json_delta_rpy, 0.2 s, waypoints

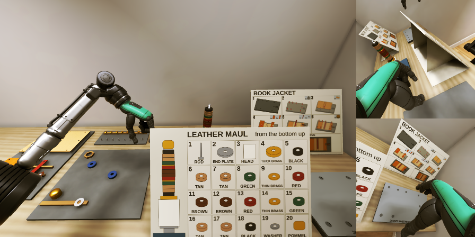R 379 -425 251, 0 0 -100, 97 -26 0, 96, tips 15 -12 123, 21 106 124, 4 106 125, -13 107 122, -28 104 102. L 526 156 169, -23 -5 -97, -6 100 -4, 22, tips 15 -21 124, 15 -73 125, 6 -43 74, -10 -40 66, -22 -39 59. Base. Camera 158 6 464, 87 6 -49, 7 -100 -1

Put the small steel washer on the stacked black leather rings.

{"right": {"position": {"x": 0.0, "y": -0.1, "z": -0.3}}, "left": {"position": {"x": -18.6, "y": 26.4, "z": -12.4}, "rotation": {"roll": 0.1, "pitch": -0.5, "yaw": -9.5}, "thumb": {"thumb_x": 0.1, "thumb_y": -0.1, "thumb_z": 0.0}, "index": {"index_x": -0.1, "index_y": 0.3, "index_z": 0.0}, "middle": {"middle_x": 0.0, "middle_y": -0.1, "middle_z": 0.2}, "ring": {"ring_x": 0.0, "ring_y": -0.1, "ring_z": -0.4}, "little": {"little_x": 0.0, "little_y": -0.6, "little_z": -0.7}}}
